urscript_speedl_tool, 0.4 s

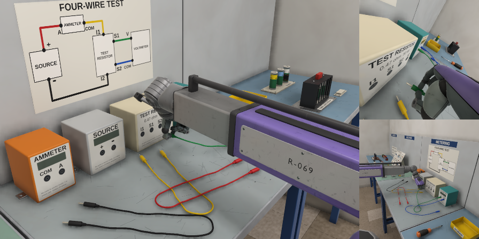R -27 475 946, -14 98 10, 60 0 80, 0, tips 18 37 105, 20 55 103, 7 32 70, -8 29 64, -17 31 56. Base. Camera 532, 0 40 92, 100 0 0

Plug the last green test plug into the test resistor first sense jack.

speedl(in_tool([0.017, -0.001, 0.014, -0.02, 0.00, 0.05]), a=5)
rq_move(255)
set_thumb([0.000, 0.000, 0.000])
set_index([0.000, 0.000, 0.000])
set_middle([0.000, 0.000, 0.000])
set_ring([0.000, 0.000, 0.000])
set_little([0.000, 0.000, 0.000])
set_base([0.000, 0.000, 0.000])
